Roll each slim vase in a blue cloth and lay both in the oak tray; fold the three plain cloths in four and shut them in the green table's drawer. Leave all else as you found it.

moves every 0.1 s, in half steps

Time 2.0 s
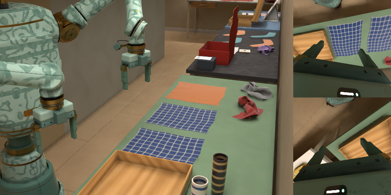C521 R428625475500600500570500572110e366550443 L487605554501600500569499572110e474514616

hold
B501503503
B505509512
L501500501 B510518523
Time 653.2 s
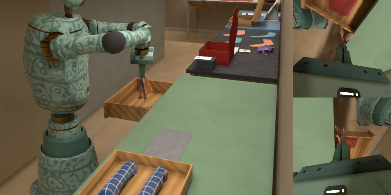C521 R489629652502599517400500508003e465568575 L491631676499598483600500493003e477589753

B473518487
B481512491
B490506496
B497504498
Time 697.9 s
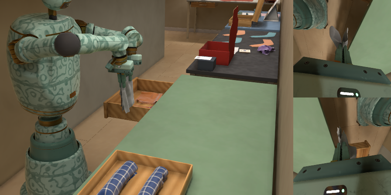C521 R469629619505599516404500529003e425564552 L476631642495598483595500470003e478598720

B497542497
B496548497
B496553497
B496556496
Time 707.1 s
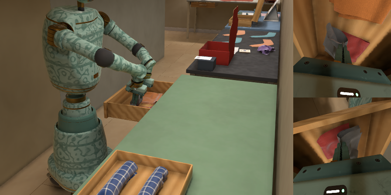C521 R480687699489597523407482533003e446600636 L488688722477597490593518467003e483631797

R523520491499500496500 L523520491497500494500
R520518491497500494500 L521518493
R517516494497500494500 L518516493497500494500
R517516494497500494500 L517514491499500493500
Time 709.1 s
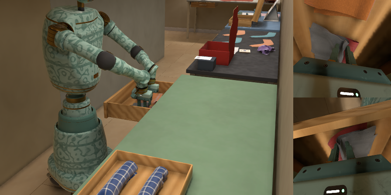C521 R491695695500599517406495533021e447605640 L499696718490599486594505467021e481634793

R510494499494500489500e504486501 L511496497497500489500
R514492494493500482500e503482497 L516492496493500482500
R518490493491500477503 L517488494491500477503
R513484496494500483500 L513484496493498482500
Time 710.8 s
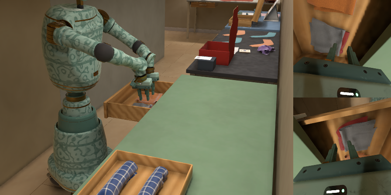C521 R494677694513598512406509533033e446593636 L502678717503598482594491467033e483626796

R497446500e479480501 L497446500e500440500
R499448499e482474501 L500446500e499440499
R500454500e484474504 L500454500e496446499
R500458500499500499500e487474507 L497460500e493452499
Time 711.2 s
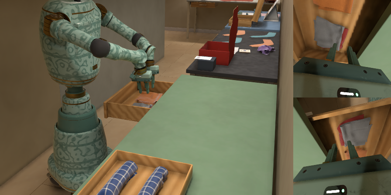C521 R494666694513598512406509533033e442588636 L502668717503598482594491467033e483614796

R500460500e487472507 L499460501e493452499
R499460501e487472507 L499458501e493452499
R499460501e487472507 L500458500e494452497
R500460500e487472507 L500460500e494452497
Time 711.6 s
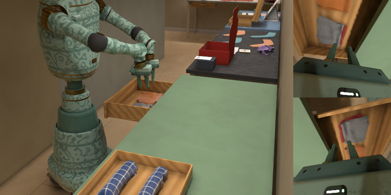C521 R494657694514598512406509533033e439582638 L502659717503598482594491467033e482603796

R500460500e487474507 L499462501e494454497
R497466500e486480509 L499468501e492456497
R497480500501502501500e487490510 L497480500e493468496
Re494500506
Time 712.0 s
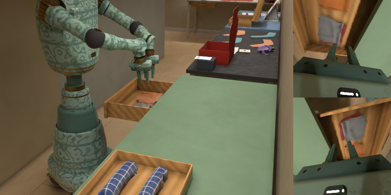C521 R494652694513598512406508534033e436578640 L502653717503598482594491467033e480594795

R500500500500500500500
hold
hold
hold
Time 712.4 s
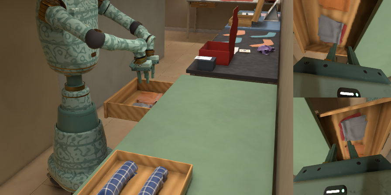C521 R494652694513598512406508533033e436578640 L502653717503598482594491467033e480594795

R500498500 L487502518501500499497
L476506538503500497495
L468508552501500496500
L462510558501500496497
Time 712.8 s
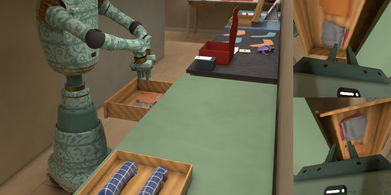C521 R494652694513598512406508533033e436578640 L496655725505598483594489467025e479595802

L455512565501500496500
L452512571501500496497
L452512574503500494500
L451514575503500494497
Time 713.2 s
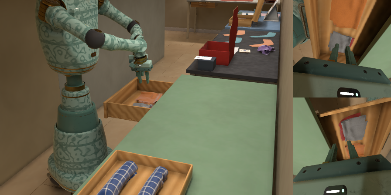C521 R494652694513598512406508533033e436578640 L486658740510598485593486467019e475596818

L451516575503500494500
L449516574503498494500
L451516572503498494500
L455516565503500494495
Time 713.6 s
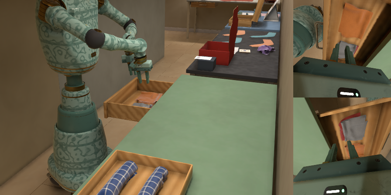C521 R494652694513598512406508533033e436578640 L476661756514598486593482467014e467595832

L456518558503500494500
L461518551503500494497
L465518544503498494500
L468520538501498493500
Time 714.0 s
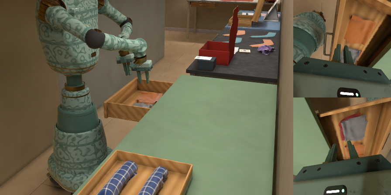C521 R494652694513598512406508533033e436578640 L467665766519597488592478468011e461594841

L469522537500500492500
L470522535501500490496
L472524531501498490500
L473526527500498492495
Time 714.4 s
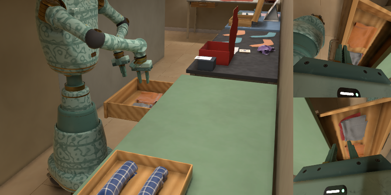C521 R494652694513598512406508533033e436578640 L461670773526596489590472468000e454594846

L479526521500498492500
L486528517500500492500
L494528509500500494500
L499528501500500494500
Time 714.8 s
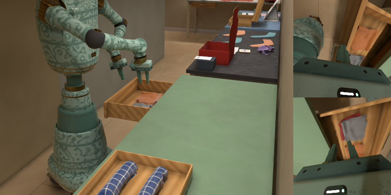C521 R494652694513598512406508533033e436578640 L459676776531594489589467468000e451596848

L501532499499500496500
L503534497499500496500
L504534499499500496500
L504532499499500496500
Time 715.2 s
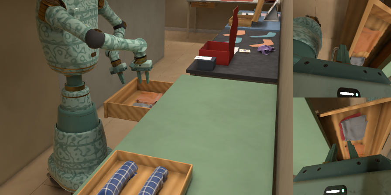C521 R494652694513598512406508533033e436578640 L460684776534593488588464468000e449599846

L504526499
L501520499499500499500
L501510499
hold
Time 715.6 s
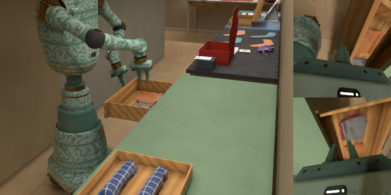C521 R494652694513598512406508533033e436578640 L460687776535593487587463468000e448601844

hold
hold
L504500499
L508500497
L513500496
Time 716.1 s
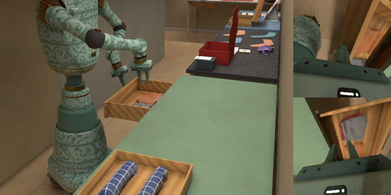C521 R494652694513598512406508533033e436578640 L462687775535593487587463468000e449601844

L514500494500498500500
L517500494
L520500491
L523500491500500497500
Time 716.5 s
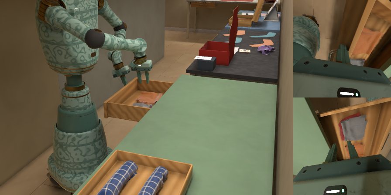C521 R494652694513598512406509533033e436578640 L464688774535593488588463469000e450601843

L532500487
L541500484499500496500e520498486
L544500484
L545500483499500496500
